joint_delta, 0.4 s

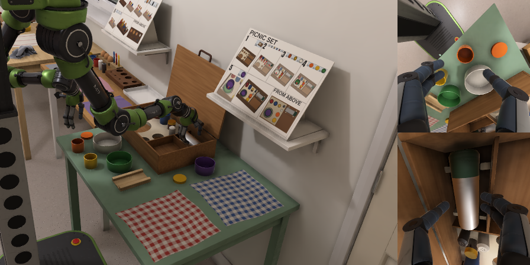R joints -22 22 65 -29 -35 -145, 695 -26 79, 29 1 -96, -96 -4 -29, 58, tips 0 -36 145, 12 39 147, -12 39 147. L joints -48 -43 143 -40 -100 -94, 208 186 159, 0 0 -100, 70 71 0, 72, tips 0 45 145, 12 -44 146, -12 -44 146. Torso joints 678. Base. Camera -219 -1369 1027, 50 71 -49, 84 -53 9

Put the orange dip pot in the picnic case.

R500457653555395430498t500499500i500498500m500497500 L500498493502509502502t500500500i500499500m500499500 B500500500
